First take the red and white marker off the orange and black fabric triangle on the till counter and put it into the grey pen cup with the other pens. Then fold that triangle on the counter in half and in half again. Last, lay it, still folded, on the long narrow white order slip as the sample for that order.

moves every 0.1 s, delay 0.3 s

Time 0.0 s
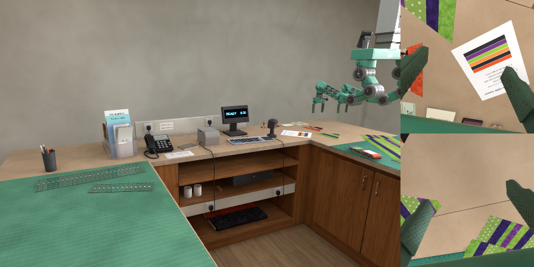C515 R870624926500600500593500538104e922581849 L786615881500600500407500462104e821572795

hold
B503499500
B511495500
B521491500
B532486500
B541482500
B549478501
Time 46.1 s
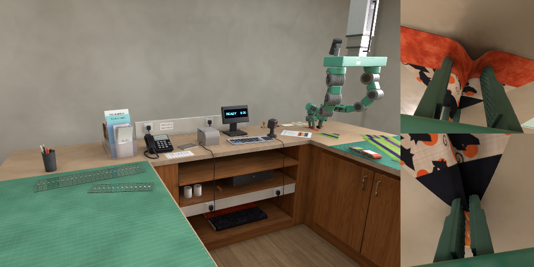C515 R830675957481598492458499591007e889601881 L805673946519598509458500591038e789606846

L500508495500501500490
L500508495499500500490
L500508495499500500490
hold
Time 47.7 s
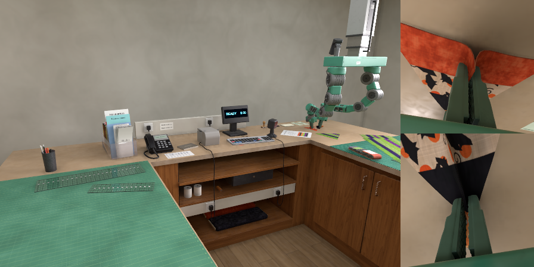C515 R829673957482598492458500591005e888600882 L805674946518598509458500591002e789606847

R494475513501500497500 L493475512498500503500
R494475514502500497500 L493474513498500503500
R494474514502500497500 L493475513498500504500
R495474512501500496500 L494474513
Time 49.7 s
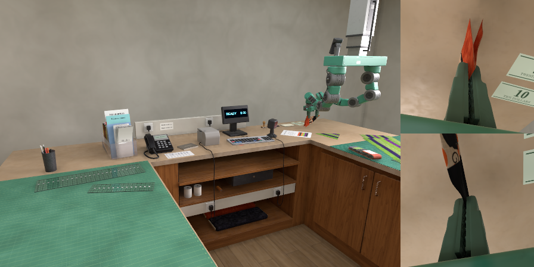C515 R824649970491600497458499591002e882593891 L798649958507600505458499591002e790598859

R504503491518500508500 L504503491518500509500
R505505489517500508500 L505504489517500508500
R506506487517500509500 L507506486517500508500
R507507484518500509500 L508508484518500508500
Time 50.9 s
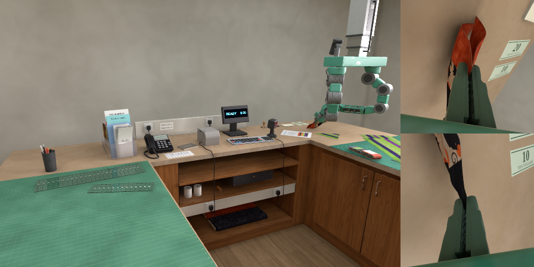C515 R833661950465575556469434569002e919598845 L808661939480576562468435569002e784609811

R507511487 L507512486
hold
R500500500
L499500500
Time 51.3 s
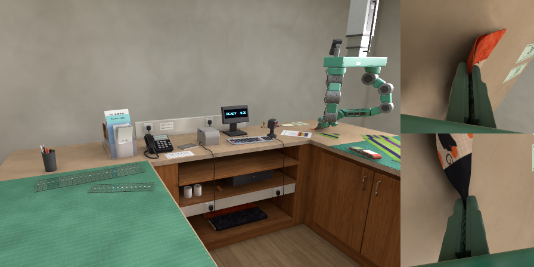C515 R838671941464574557469433568002e926596842 L812671929480574564469433567002e780609806

hold
hold
hold
L499497502500500500520
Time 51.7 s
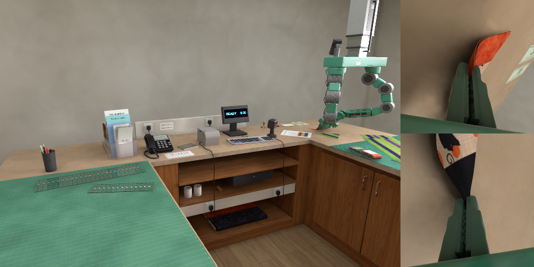C515 R838671940464574557469433568002e926596842 L812671929480574564469433567002e780609806

L499495502
L499494503
L499493500
L504486491
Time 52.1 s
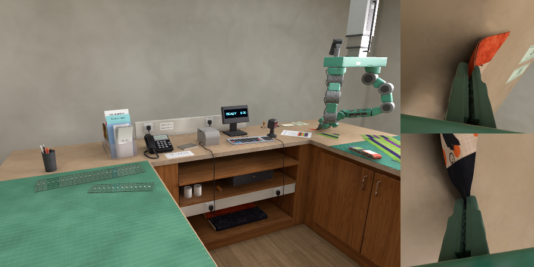C515 R838671940464574557469433568002e926596842 L812670929480574564468433567002e781609806

L507478480499499501500
L496470478495497503500
L480465482491494505500
L467462488488492507500
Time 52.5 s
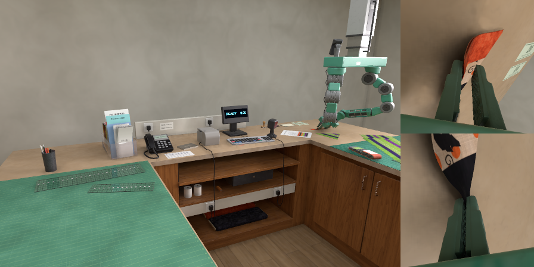C515 R838671940464574557469433568002e926596842 L813665926480574564469433568022e779608804

R500500501501499499500 L460461490486491508500
R500498500502499493500 L456462491487491507500
R500494501504499486500e503507518 L454466492489493506500
R499491501505499482500e502510523 L451471494492495504500
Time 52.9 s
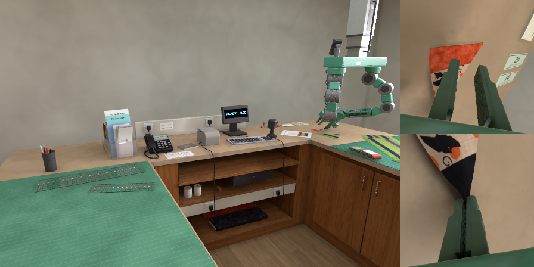C515 R838671940464574557468433567002e926596842 L802650919468581550467441574022e780606804

R499491502506499481500 L448472496495497503500
R498492502505498481500 L447475496497498502500
R498492501505497482500 L447477496498498502500
R497492501504496482500 L447478496498498502500
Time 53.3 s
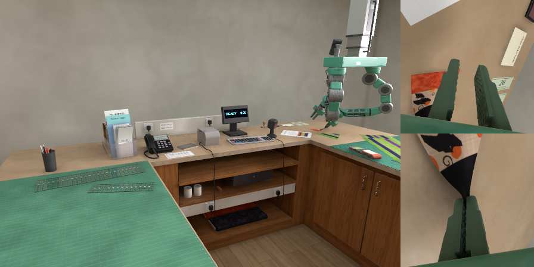C515 R838668941480577561453438562002e927599850 L782637917460584538465448578022e784604804

R496493501504496482500 L447477496497498502500
R494492502504495482500 L447476496497498502500
R494493502503495482500 L448477496498498502500
R494494502502494482500 L448478496498498502500
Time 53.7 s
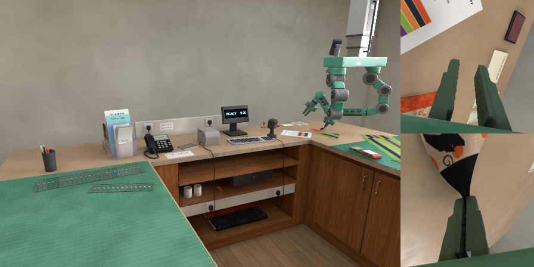C515 R837665941497576565435449556002e922602858 L761627915457584534464450579022e789603804

R492495502502494482500e488504508 L448477496498498502500e502495521
R492495502502493482500 L448476497498498502500
R491496502501493482500 L452479496497498502500
R491497502500493482500 L469487497
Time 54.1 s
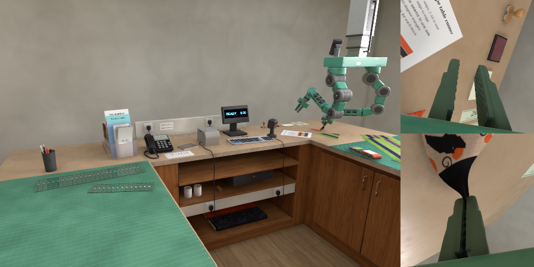C515 R834662942510572569419465548002e915604864 L739618914455584530463452580022e791602811

R491496503500492482500 L488494499
R491497502499492483500 L500500499500500500500
R491498502498492483500 L501500500
R489499502498491483500
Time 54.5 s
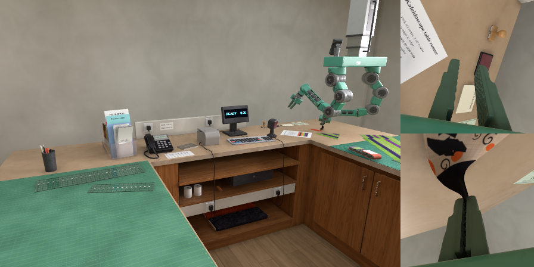C515 R830660943521567571409487539002e906605868 L726612913453584527463453580022e789601818

R489499502497491483500
R490501501497492483500
R490501502496492484500
R490501502495492484500
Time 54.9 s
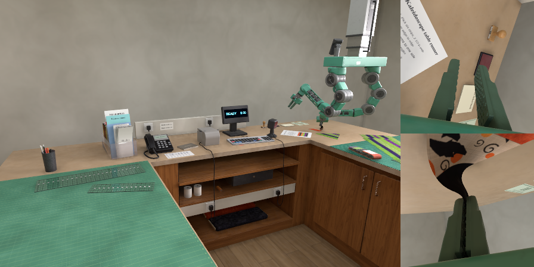C515 R826660944528564572404511527002e898606871 L726612913453584527463453580022e789601818

R490502502494492484500
R490503501494492484500
R491503501493492484500
R492504501493493484500
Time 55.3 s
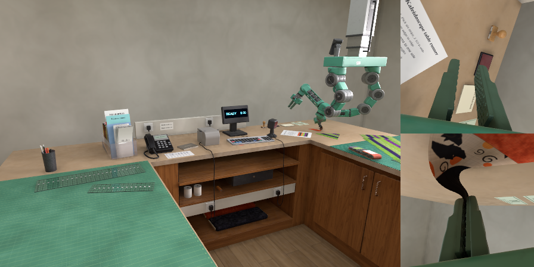C515 R822661945534561571407535515002e889605873 L726612913453584527463453580022e789601818

R492505502492493484500
R492505501492494484500
R493505501491494484500
R494506501490495484500
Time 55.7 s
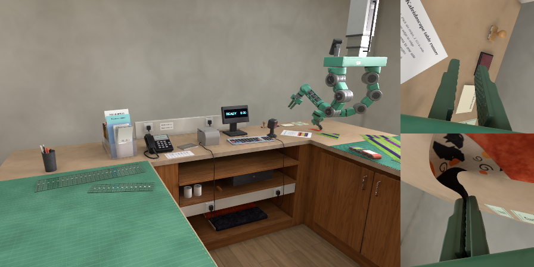C515 R818662945541560569417556501002e881604876 L726612913453584527463453580022e789601818

R495506500490495485500
R496506500490496485500
R496506500490496485500
R497507501489497485500
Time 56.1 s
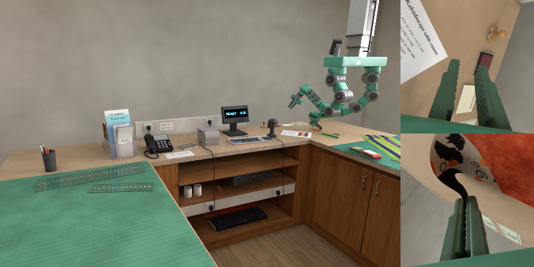C515 R816665945549558565433573486002e872601879 L726612913453584527463453580022e789601818

R498507500489498485500
R499507499489499485500
R499506499489499486500
R499504500493499491500
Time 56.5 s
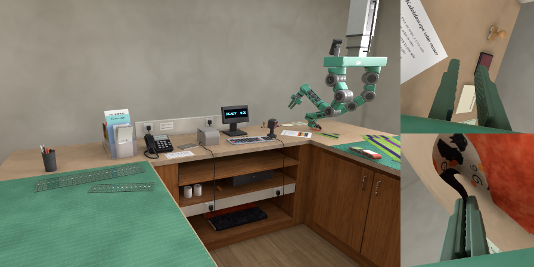C515 R815667946559556558450582472002e861598882 L726612913453584527463453580022e789601818

hold
hold
hold
hold
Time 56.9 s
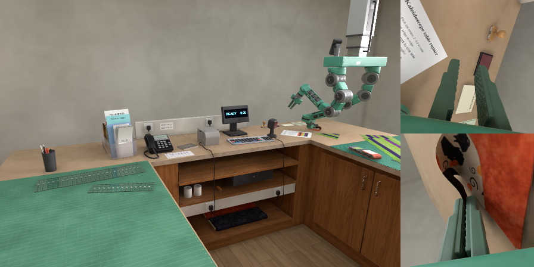C515 R814669945566553553462585463002e853594885 L726612913453584527463453580022e789601818

R500497500500500500520
R501495501
R501493501
R499493501
R489494499
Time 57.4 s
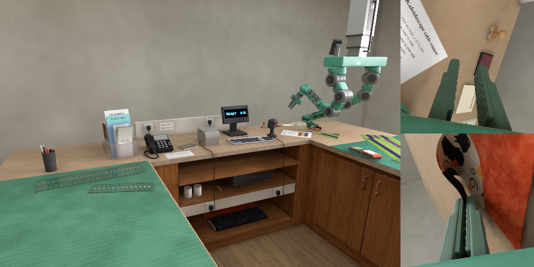C515 R814668945566553553462585463002e854594885 L726612913453584527463453580022e789601818

R477494497
R470487496
R474482496500501501507
R487482497498504505500
